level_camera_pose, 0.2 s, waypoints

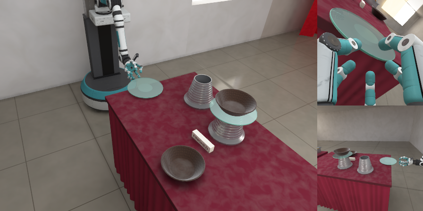R -120 915 1488, 43 2 -90, -86 31 -41, 54, tips 0 -35 147, 33 -11 146, 21 29 146, -21 29 146, -33 -11 147. Base. Camera 945, 3 63 78, 100 -5 0
R470729622543502410414531459054t500500500i500500500m500500500r500500500l500500500 B500500500

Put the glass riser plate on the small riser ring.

R472729620544500410414530458054t500499500
